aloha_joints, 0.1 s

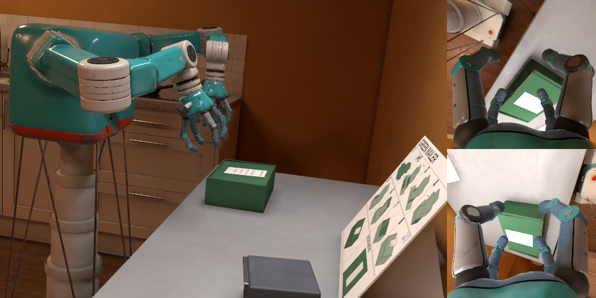R joints 60 66 -47 134 70 -90 -49, 416 -227 190, 39 9 -92, -55 82 -15, 65, tips 0 -39 124, 40 0 124, 0 39 123, -40 0 123. L joints 94 50 -79 116 98 -83 -23, 382 129 185, 0 1 -100, 30 95 1, 76, tips 0 45 123, 44 0 123, 0 -44 123, -45 0 123. Torso joints 437. Base. Camera 547 -1447 433, -7 98 -21, 99 9 9
[1.633, 0.877, -1.386, 2.027, 1.719, -1.451, -0.406, 0.60, 0.000, 0.045, 0.123, 0.044, 0.000, 0.123, 0.000, -0.044, 0.123, -0.045, 0.000, 0.123, 1.053, 1.153, -0.818, 2.331, 1.222, -1.563, -0.859, 0.52, 0.000, -0.039, 0.124, 0.040, 0.000, 0.124, 0.000, 0.039, 0.123, -0.040, 0.000, 0.123, 0.437, 0.000, 0.000, 0.000]

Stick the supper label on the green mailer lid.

[1.617, 1.111, -1.400, 2.259, 1.740, -1.423, -0.177, 0.60, 0.000, 0.044, 0.123, 0.045, 0.000, 0.123, 0.000, -0.045, 0.123, -0.045, 0.000, 0.123, 1.053, 1.152, -0.819, 2.333, 1.221, -1.564, -0.858, 0.52, 0.000, -0.039, 0.124, 0.040, 0.000, 0.123, 0.000, 0.039, 0.123, -0.040, 0.000, 0.123, 0.437, 0.000, 0.000, 0.000]
